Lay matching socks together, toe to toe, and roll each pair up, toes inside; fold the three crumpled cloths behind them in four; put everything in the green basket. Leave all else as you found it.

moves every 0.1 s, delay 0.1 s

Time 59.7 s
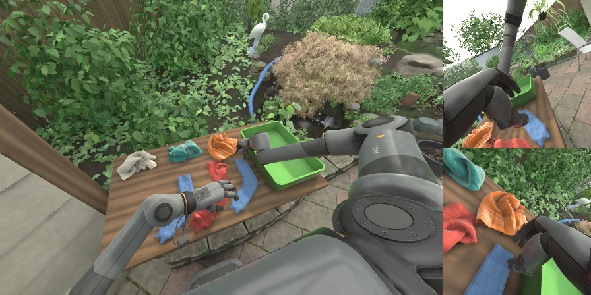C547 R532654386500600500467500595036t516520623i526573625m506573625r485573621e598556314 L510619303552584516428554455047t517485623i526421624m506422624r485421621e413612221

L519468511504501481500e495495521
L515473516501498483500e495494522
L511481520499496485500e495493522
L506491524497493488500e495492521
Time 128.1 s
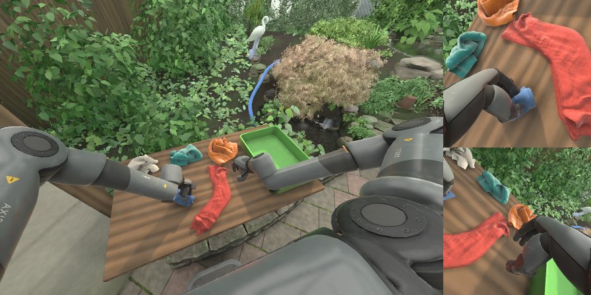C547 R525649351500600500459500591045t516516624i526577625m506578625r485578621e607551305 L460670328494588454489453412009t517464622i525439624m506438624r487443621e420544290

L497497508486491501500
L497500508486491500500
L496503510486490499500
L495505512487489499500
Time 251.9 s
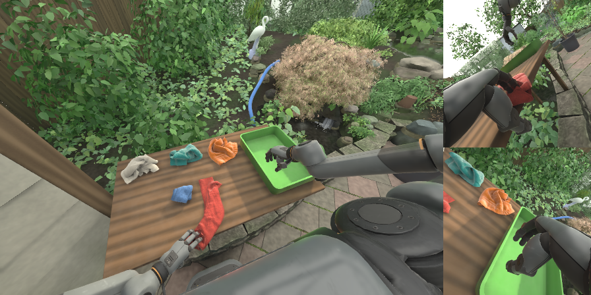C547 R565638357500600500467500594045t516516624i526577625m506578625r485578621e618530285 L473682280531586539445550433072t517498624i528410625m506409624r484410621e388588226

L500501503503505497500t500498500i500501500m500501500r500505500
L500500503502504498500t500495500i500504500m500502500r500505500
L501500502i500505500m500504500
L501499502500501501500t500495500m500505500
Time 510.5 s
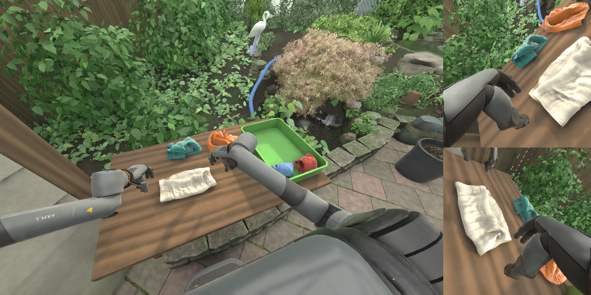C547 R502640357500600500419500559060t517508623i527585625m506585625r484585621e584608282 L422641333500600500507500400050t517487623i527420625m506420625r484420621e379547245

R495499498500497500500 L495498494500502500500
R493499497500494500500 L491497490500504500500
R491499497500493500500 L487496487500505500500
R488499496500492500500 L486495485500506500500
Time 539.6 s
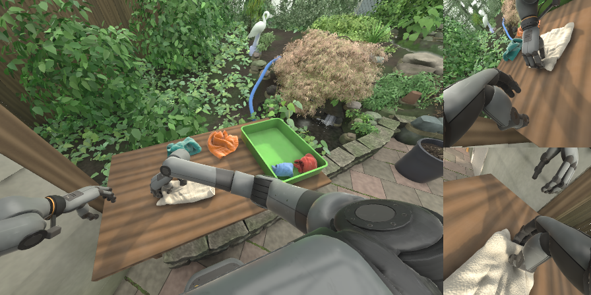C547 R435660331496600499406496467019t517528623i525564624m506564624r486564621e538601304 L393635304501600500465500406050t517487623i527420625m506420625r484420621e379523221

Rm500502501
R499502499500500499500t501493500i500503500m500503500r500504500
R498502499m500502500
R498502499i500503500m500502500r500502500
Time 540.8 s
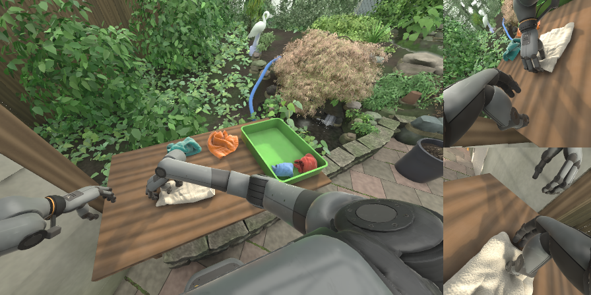C547 R432660330498600499406498467043t517514624i526574625m506574625r485575621e534600304 L393635304501600500465500406050t517487623i527420625m506420625r484420621e379523221

hold
R498502499t500498500i500504500m500504500r500503500
Rt500499500
R499501499t500498500i500503500m500503500r500504500
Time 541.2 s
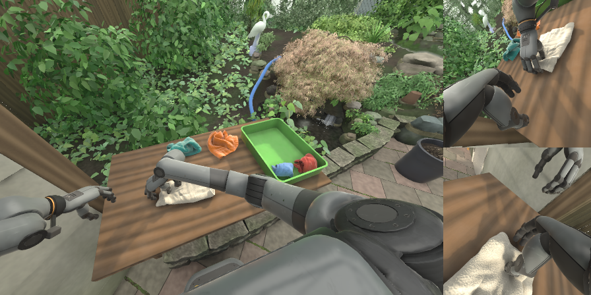C547 R432660330499600499406499467049t517512624i526577625m506578625r485578621e533600304 L393635304501600500465500406050t517487623i527420625m506420625r484420621e379523221

R499501499i500502500m500502500
R499501499500500500500t500498500i500503500m500503500r500504500
hold
Ri500502500
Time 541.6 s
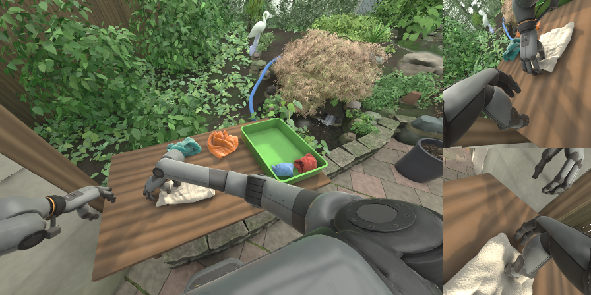C547 R431660330499600499406499467054t517510624i527581625m506581625r484582621e533600304 L393635304501600500465500406050t517487623i527420625m506420625r484420621e379523221

R500501500
Rt500500499
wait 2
R500497500i500501500m500501500
R500492500t500499501i500502500m500502500r500501500
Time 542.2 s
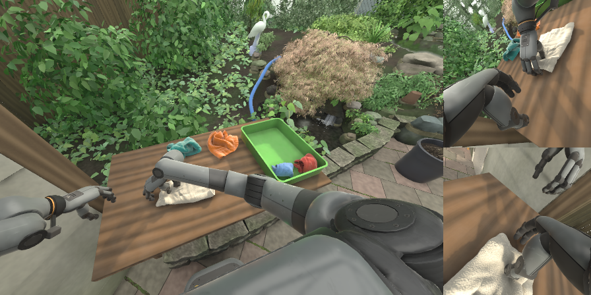C547 R431660330499600499406499467057t517509623i527583625m506583625r484583621e533600304 L393635304501600500465500406050t517487623i527420625m506420625r484420621e379523221

R500488500
R500485500501500499500m500502500r500502500
R500485500i500501500e503496506
R501487500500500500500t500498500i500503500m500503500r500503500e505494508
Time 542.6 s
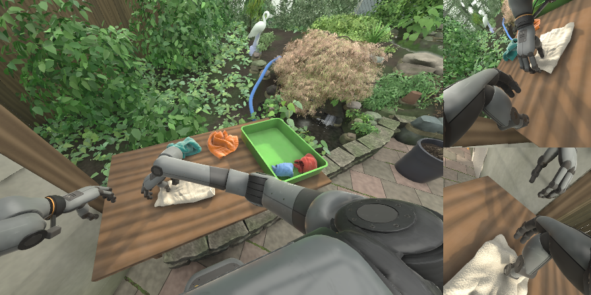C547 R431654330500600500406500467060t517508624i527584625m506585625r484584621e534599305 L393635304501600500465500406050t517487623i527420625m506420625r484420621e379523221

R504490501
R507491502t500498500i500503500m500503500r500503500
R514492503t500497500i500503500m500503500r500503500
R519493504r500503500
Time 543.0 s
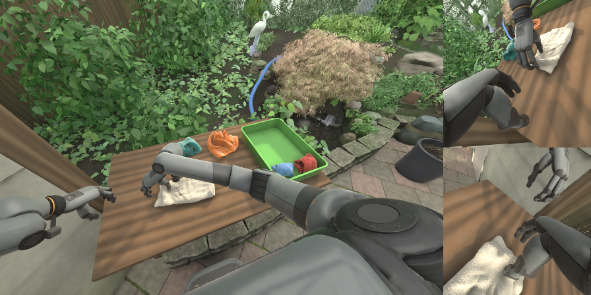C547 R433650330500600500406500467065t517506624i527587625m506588625r484587621e537598307 L393635304501600500465500406050t517487623i527420625m506420625r484420621e379523221

R523494506t500496500i500503500m500503500r500503500
R527494507r500503500
R528494507t500496500i500504500m500504500r500504500
R528495507
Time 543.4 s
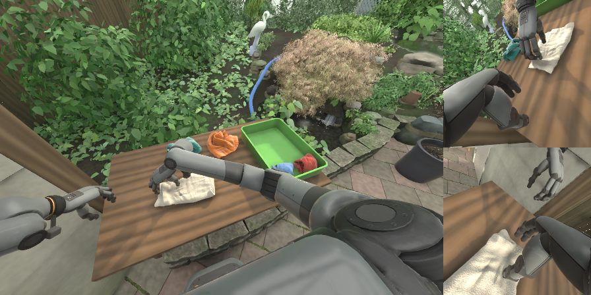C547 R444647333500600500406500467071t517503624i528590625m506591625r483591621e546599308 L393635304501600500465500406050t517487623i527420625m506420625r484420621e379523221

R527495507t500496500i500504500m500504500r500504500
R525495506m500503500
R521496505t500496500i500504500m500504500r500504500
R516498504
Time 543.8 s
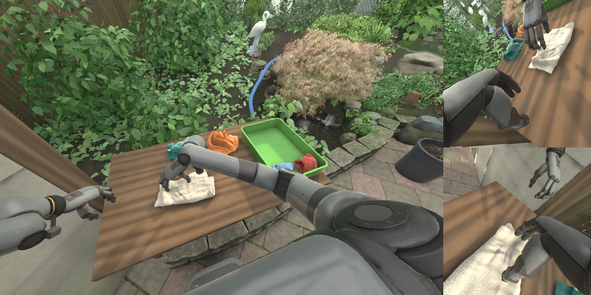C547 R455645336500600500406500467080t516498624i528595625m506595625r483595622e556599308 L393635304501600500465500406050t517487623i527420625m506420625r484420621e379523221

R508499502
hold
hold
R503500503500504500500t500501500i500499500m500499500r500499499
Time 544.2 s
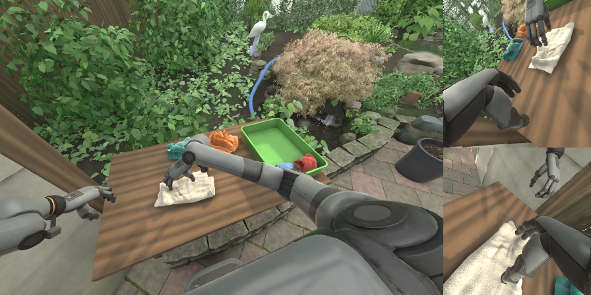C547 R458645337500600500406500467085t516496624i528597625m506597625r483597622e559599308 L393635304501600500465500406050t517487623i527420625m506420625r484420621e379523221

R507500505500508500500t501505501i500498500r500497499
R511500506500511500500t500502500m500498500r500499500
R512500508500514500500t500504500i500498500r500497500
R513500509500516500500t500512501i500494501m500496500
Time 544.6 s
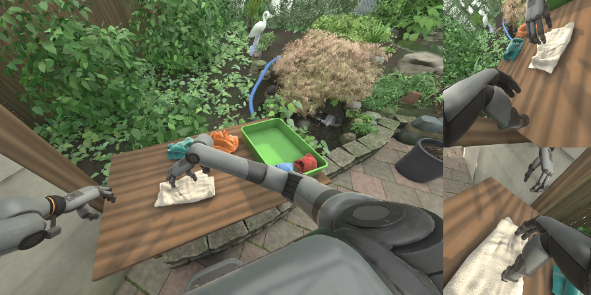C547 R462645339500600500402500480080t517499624i528595625m506596625r483596621e563600306 L393635304501600500465500406050t517487623i527420625m506420625r484420621e379523221

R514500510500516500500t500502500i500497500m500496500r500497500
R515501511500517500500t500503500i500498500m500498500r500498500
R515501510500518500500t500508500i500495500m500497500r500497500
R514500510500517500500t500499499i500499499
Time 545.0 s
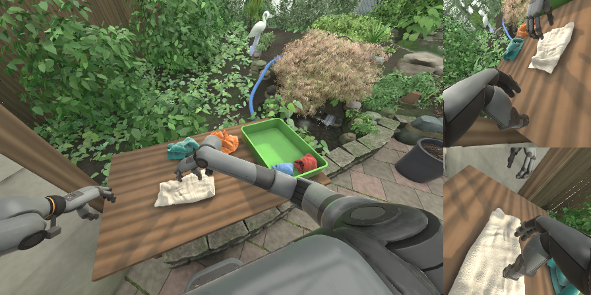C547 R468645343500600500400500505071t517504624i528592625m506593625r483593621e569603302 L393635304501600500465500406050t517487623i527420625m506420625r484420621e379523221

R514500510500517500500t500502500i500498500m500497500r500497500
R513501510500517500500t500496499
R513503510500517499500t500503500i500498500r500498500
R513503511500517500500t501511500i500493500m500497500r500498500
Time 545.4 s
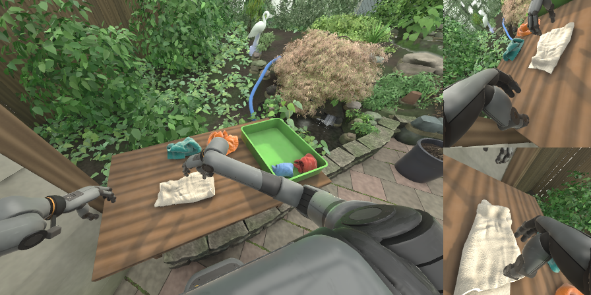C547 R474645348500600499405500531067t517506624i527589625m506590625r484589621e573605296 L393635304501600500465500406050t517487623i527420625m506420625r484420621e379523221

R512504511501517500500t500501500i500498500r500497500
R512505511501517500500t500504500i500498500m500497500r500498500
R512506511500517500500t500496500m500498500r500498500
R512507511500517500500m500498500
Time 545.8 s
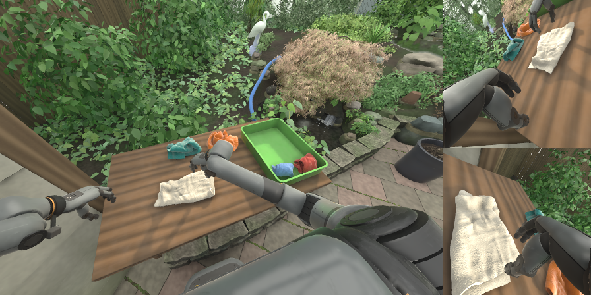C547 R480647353499600500416499555058t517511624i527585625m506587625r484587621e574608291 L393635304501600500465500406050t517487623i527420625m506420625r484420621e379523221

R511508510501516500500t500498500i500499500m500497500r500497500
R509508509501514500500t500504500i500498500m500499500
R507508507501511500500t500500499m500498500
R505507505500507500500t500503500i500498500r500499500
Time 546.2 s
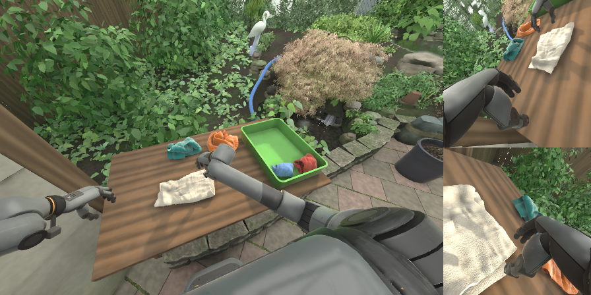C547 R484650357499600501431499572057t517511624i527584625m506585625r484584621e573611286 L393635304501600500465500406050t517487623i527420625m506420625r484420621e379523221

R503508503500504500500t500511499i499493500m500495500r500499500
R502508502t500499500i500499500m500499500
R501508500500501500500t500497500i500501500
R500508500
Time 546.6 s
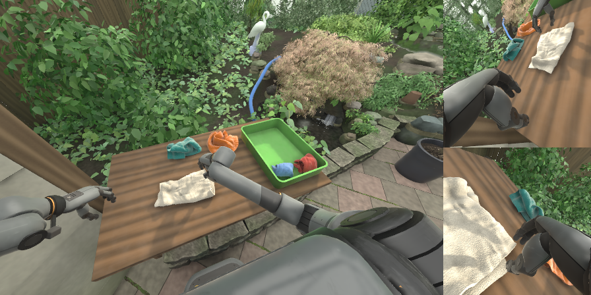C547 R485654358499600501435499576049t517515624i527580625m506582625r484583621e572612284 L393635304501600500465500406050t517487623i527420625m506420625r484420621e379523221

R500509500
R500509500
R500509500
R500509500
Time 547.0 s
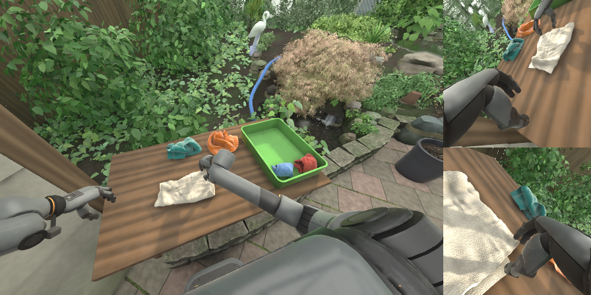C547 R485658358499600501435499576055t517511624i527583625m506583625r484583621e571613283 L393635304501600500465500406050t517487623i527420625m506420625r484420621e379523221

R500508499
R500506499
R500505500
hold
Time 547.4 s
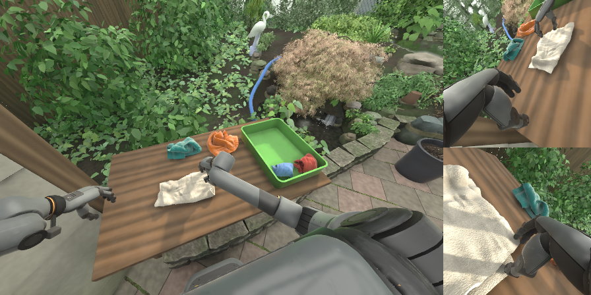C547 R485661358499600501435499576055t517511624i527583625m506583625r484583621e571613282 L393635304501600500465500406050t517487623i527420625m506420625r484420621e379523221

hold
hold
R500502501500499499500t500504500i500498500m500499500r500495500
R500501501500498499500t501514498i499493499m500496499r501494500
R500501502500497500500t501524497i499488499m500493499
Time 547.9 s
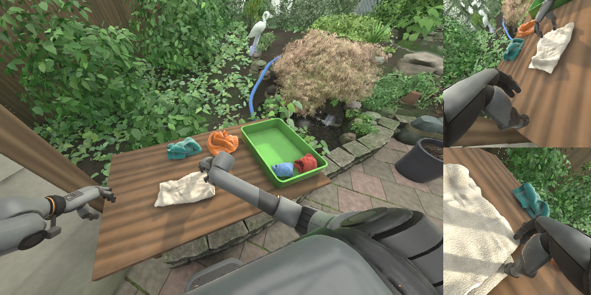C547 R485661358500600501434499576054t517511624i527582625m506582625r484581621e571613283 L393635304501600500465500406050t517487623i527420625m506420625r484420621e379523221

R499501502500497500500t502527495i499485498m500491499r500495500
R499501503500496500500t501521495i499486498m500490499r501494500
R499501503500496500500t501510497m500491499r501491500
R500500503500496501500t499499501i500496500m500494500r501491500
